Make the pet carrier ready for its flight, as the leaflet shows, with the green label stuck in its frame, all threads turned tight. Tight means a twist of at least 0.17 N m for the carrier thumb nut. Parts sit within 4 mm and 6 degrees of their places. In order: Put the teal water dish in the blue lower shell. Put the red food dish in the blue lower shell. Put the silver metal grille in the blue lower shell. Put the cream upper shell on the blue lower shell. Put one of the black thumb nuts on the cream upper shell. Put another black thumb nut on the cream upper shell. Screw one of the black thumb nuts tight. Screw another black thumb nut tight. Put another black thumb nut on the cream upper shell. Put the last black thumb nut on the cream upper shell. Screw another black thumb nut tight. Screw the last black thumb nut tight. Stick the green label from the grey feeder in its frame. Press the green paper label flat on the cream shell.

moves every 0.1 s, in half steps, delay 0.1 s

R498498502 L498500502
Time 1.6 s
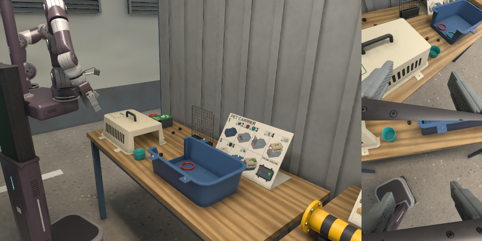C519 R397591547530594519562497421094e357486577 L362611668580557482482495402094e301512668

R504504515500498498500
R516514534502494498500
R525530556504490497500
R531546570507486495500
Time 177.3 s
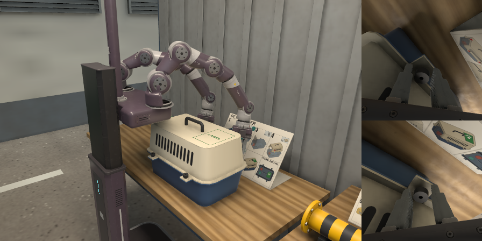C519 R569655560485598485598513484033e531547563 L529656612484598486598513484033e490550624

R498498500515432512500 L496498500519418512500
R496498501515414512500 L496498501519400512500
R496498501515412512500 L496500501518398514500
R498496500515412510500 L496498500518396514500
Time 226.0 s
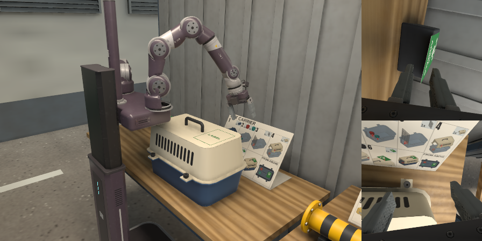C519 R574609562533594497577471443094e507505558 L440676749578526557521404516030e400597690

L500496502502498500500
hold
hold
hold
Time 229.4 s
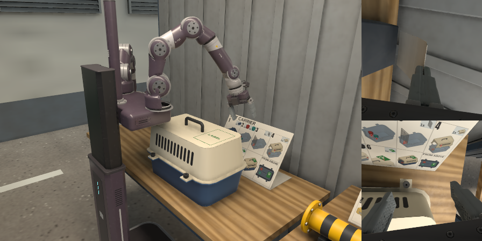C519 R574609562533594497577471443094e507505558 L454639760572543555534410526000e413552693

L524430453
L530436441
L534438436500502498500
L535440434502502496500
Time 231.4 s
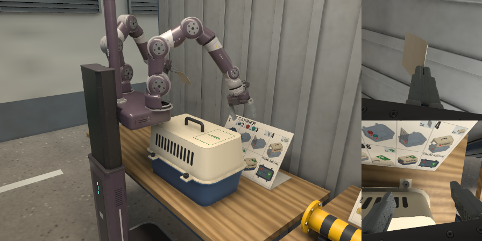C519 R574609561533594497577471443094e507505558 L491574713571539558531408524000e424500643

hold
hold
hold
hold
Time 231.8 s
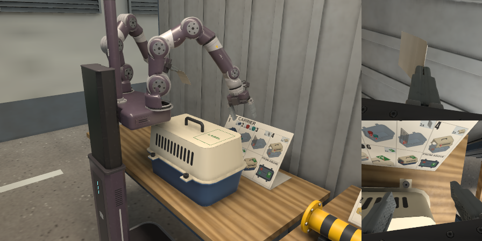C519 R574609562533594497577471443094e507505558 L491574714571539558531408524000e424500643

hold
L496500500
hold
hold
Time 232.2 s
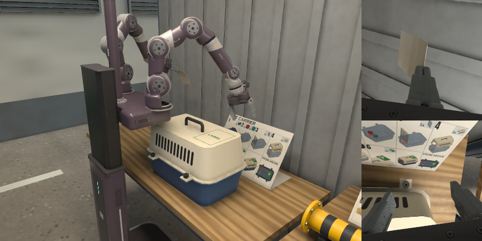C519 R574609561533594497577471443094e507505558 L491575714571539558531408524000e424500643

hold
B499499500
B497495500
B493490500
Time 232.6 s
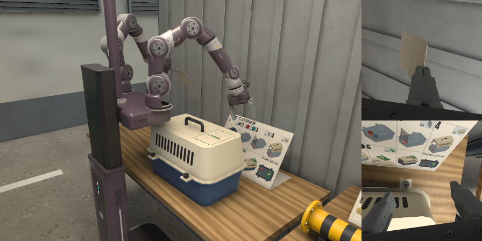C519 R574609561533594497577471443094e507505557 L491575713571539558531408524000e424500642

B489485500
B485480500
B482474500
B478469500
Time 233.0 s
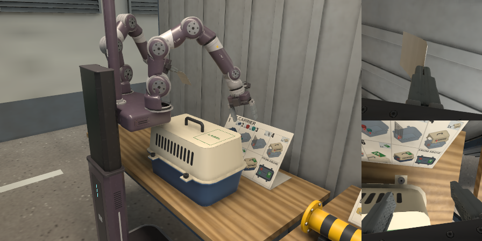C519 R574609553533594496577471443094e507505546 L491575705571539558531408524000e424500631

B475465500
B472461500
L499496494 B470458500
B467454500
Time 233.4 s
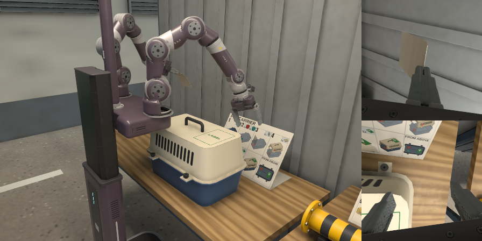C519 R575609533533594497577471443094e508505526 L491575685571539558531408524000e424500611

B465451500
B463448500
B462446500
B460443500
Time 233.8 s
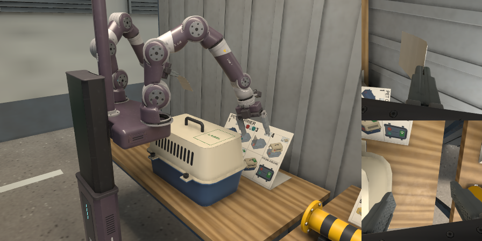C519 R575609506533594497577471443094e509505499 L492574658571539558531408524000e425500584

B458441500
B458442500
B458441499
B457440499
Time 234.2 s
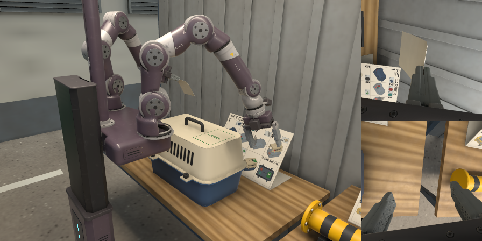C519 R576609474533594497577471443094e509505467 L493574626571539558531408524000e426500552

B457440500
B458442500
B460444500
B461444500
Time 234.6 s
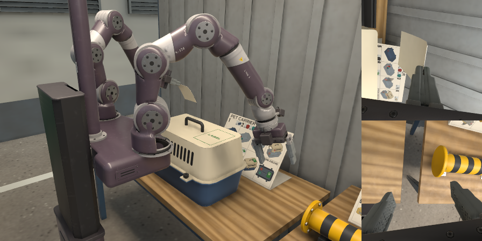C519 R577609442533594497577471443094e510505436 L494574594571539558531408524000e427500521

B463447500
B465451500
B467454500
B469457500
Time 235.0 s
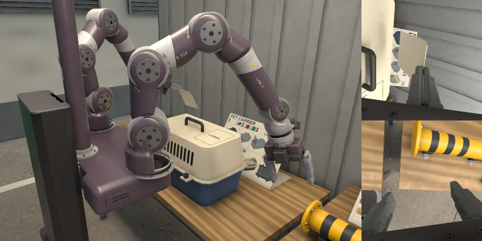C519 R578609414533594497577471443094e511505409 L495574566571539558531408524000e427500494

B471460500
B474464500
B478470500
B482474500
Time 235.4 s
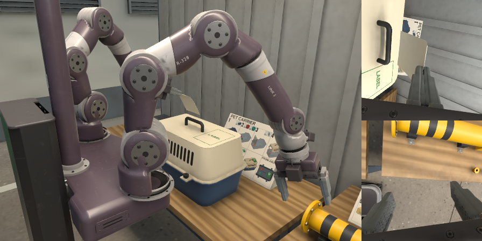C519 R578609394533594497577471443094e511505389 L495574546571539558531408523000e428500474

B485478500
B488483500
B492489500
B496494500
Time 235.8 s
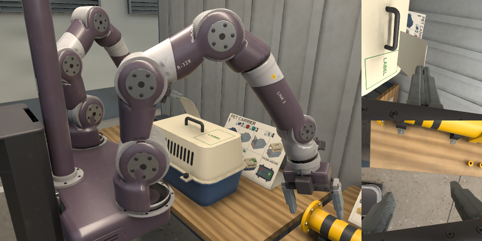C519 R578609383533594497577471443094e511505380 L495574535571539558531408524000e428500465

hold
hold
hold
hold
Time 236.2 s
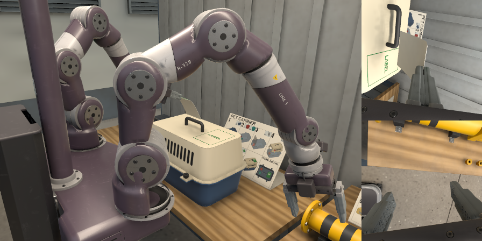C519 R578609383533594497577471443094e511505379 L495575535571539558531408524000e428500464

hold
hold
hold
hold
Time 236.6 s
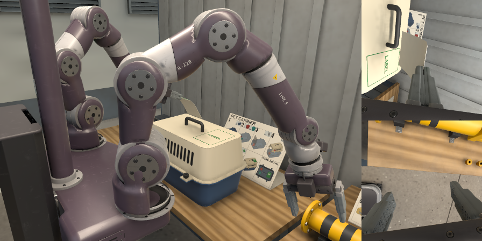C519 R578609382533594497577471443094e511505379 L495574535571539558531408524000e428500464

Re500502500 L519490506498500502500e511492509
L543484513496500503500
L564492518495500505500
L576504520495500505500
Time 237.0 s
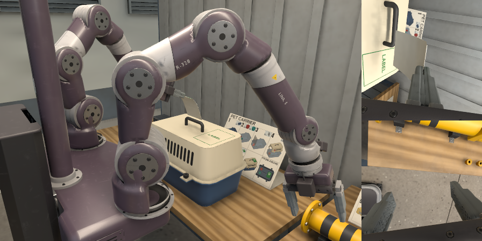C519 R578609383533594497577471443094e511506379 L502573537570542557533409526000e432499467

L583514516495500505500
L581526512496500503500
L574538501
L564546488500500496500
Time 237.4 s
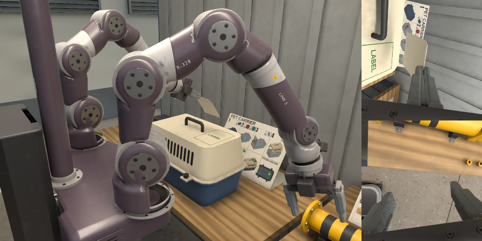C519 R578609383533594497577471443094e511506379 L520577540569546556536411529000e444505474

L550552472
L535556464503500494500
L520550472
L510542485502500496500
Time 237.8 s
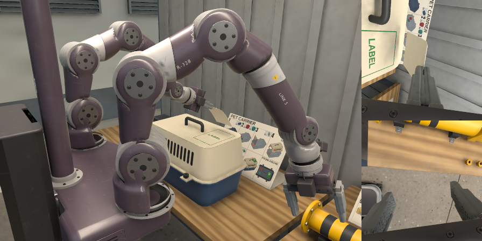C519 R578609383533594497577471443094e511506379 L530589535570544556534410528000e454512476

L497538490
L487536488
L481534488
L481534488
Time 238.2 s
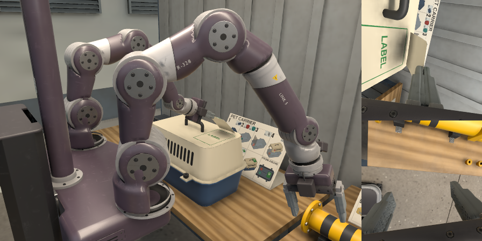C519 R578609383533594497577471443094e511506379 L530597532571543557533409527000e456517477

L483532490
L487526492
L491514495
hold
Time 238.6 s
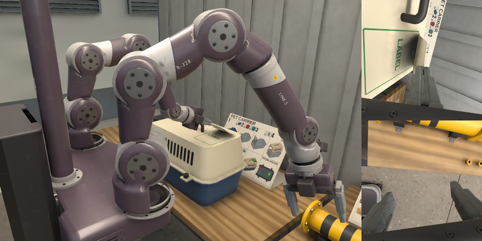C519 R578609383533594497577471443094e511506379 L527604530571543557533410527000e458520478

hold
hold
hold
hold
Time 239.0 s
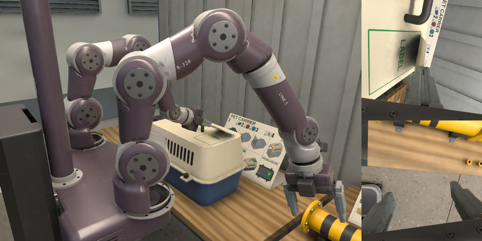C519 R578609383533594497577471443094e511506379 L527604530571543557533409527000e458520478

hold
hold
L490498497
L485498492498498500500
L485506490
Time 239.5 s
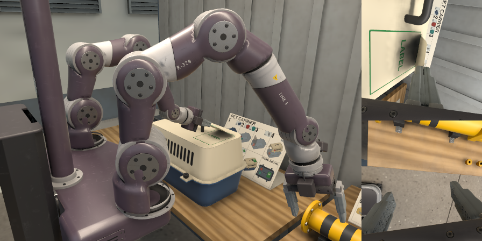C519 R578609383533594497577471443094e511506379 L526604530570543557532410528000e457519477

L487514490
L489520493
L489522495
L491524495
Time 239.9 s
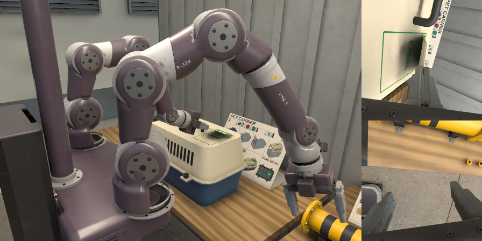C519 R578609383533594497577471443094e511506379 L524608528570543557532410528000e458522478

L491524495
L491524495
L491522495
L493520495
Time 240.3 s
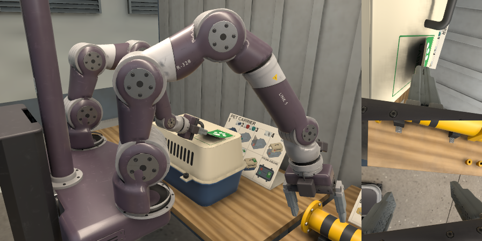C519 R578609383533594497577471443094e511506379 L523614527570543557532410528000e460525479

L495518495500500500512
L494510497
L496504500
L496500498
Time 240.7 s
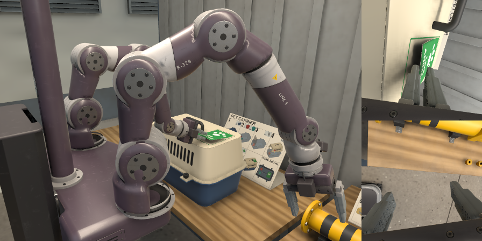C519 R578609383533594497577471443094e511506379 L522617527570543557532410528012e461528479

L493498495
L483494490
L476490483500498500500
L478476485498492502500
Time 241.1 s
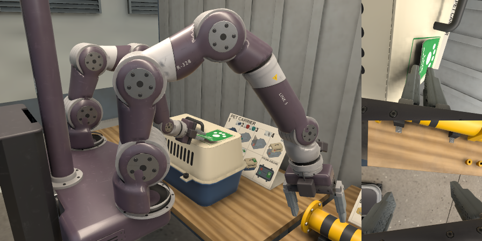C519 R578609383533594497577471443094e511506379 L519616524570543557532410529012e459526478

L487466492498486504503
L511466511495484507500
L536472531493486511494
L557486545491492511500
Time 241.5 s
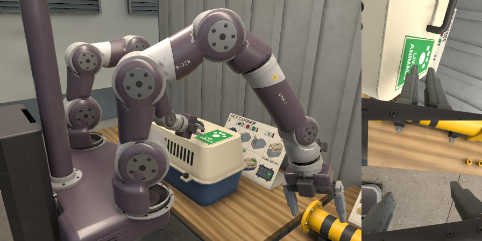C519 R578609382533594497577471443094e511506379 L522609527561549562534413535008e459520475

L564500550489496511500
L564506552489498511500
L564506552491500509500
L560508550491500509500
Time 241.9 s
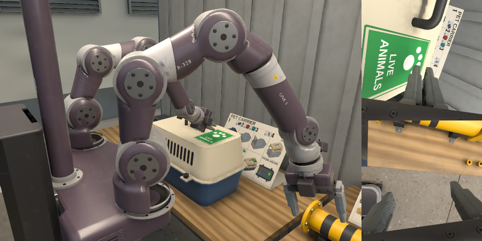C519 R579609383533594497577471443094e511506379 L536610538556558559540419543008e467523480

L559510548491500509503
L548518538493502505503
L533528526496502503496
L518528516
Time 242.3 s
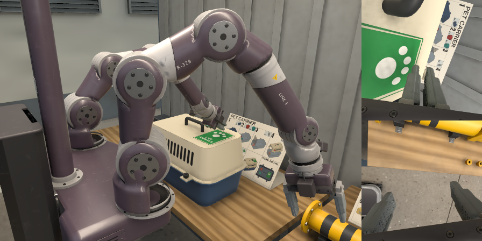C519 R579609383533594497577471443094e511505379 L547615547553565555544424547006e474530487

L507522509
L500510504
hold
L498498500
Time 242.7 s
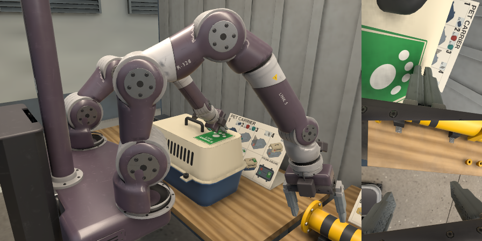C519 R578609383533594497577471443094e511505379 L548618548553565555544424547005e476533488

hold
hold
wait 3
L496500500
L496502500
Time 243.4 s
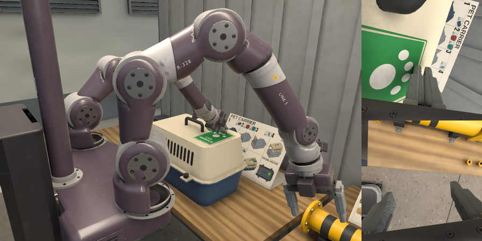C519 R578609383533594497577471443094e511505379 L548618548553564555544424547005e476533488

L498504500
L505504489
L516502472
L509504475
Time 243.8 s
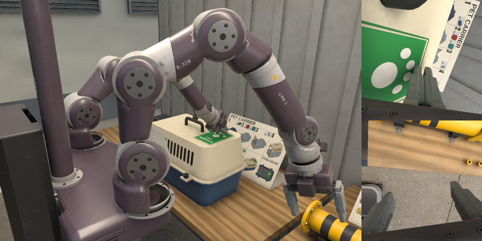C519 R578609383533594497577471443094e511505379 L550619546553564556544423547004e477534487

L488504499
L469502524
L454502545
L447504536
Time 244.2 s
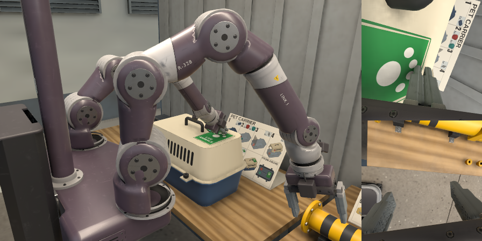C519 R579610382533594497577471443094e511506379 L546619549553564556544423547004e474534489

L445504505
L461504475
L488504450
L512502435
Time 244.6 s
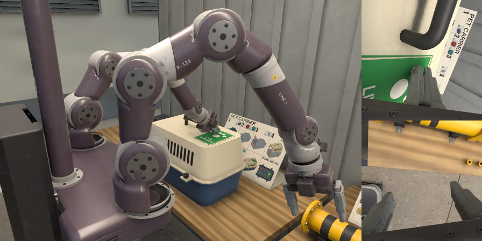C519 R578609383533594497577471443094e511506379 L539619546553564556543423547003e470531487

L523502430
L512502437
L484502448
L461502473
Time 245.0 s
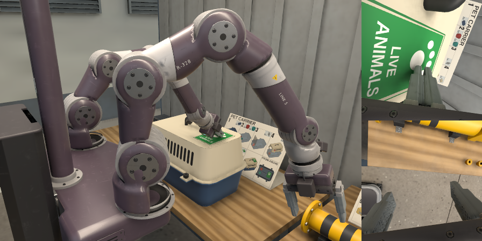C519 R579609383533594497577471443094e511506379 L541619533553564556544423546003e472528480

L447502507
L439502533
L438502543
L438502529
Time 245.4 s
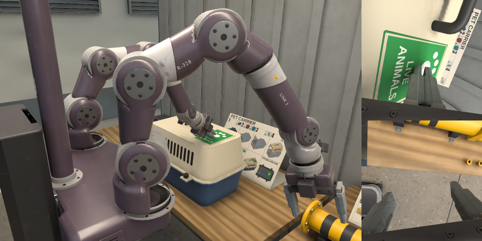C519 R578609382533594497577471443094e511506379 L529619537553564555544423547004e466526483

L439502500
L453502470
L478502451
L503502440
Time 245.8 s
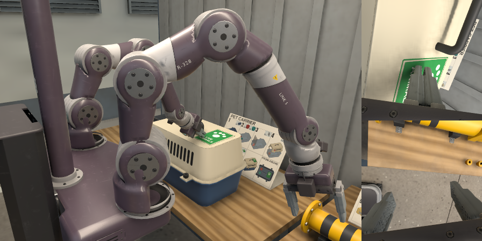C519 R578609383533594497577471443094e511506379 L521619534553564556544423547003e462523481

L524502437
L534502442
L532502454
L522502469
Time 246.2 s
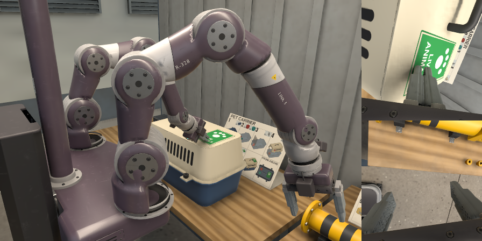C519 R578609383533594497577471443094e511506379 L526619522552564556544423547004e466522474

hold
L505502495
hold
hold
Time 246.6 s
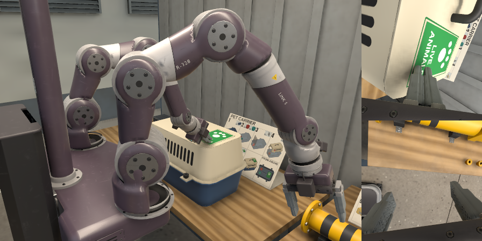C519 R578609383533594497577471443094e511506379 L527619521552564556544423547004e467522474

L501482494
L497462490500500500505
L484446480
L469438470500500498540
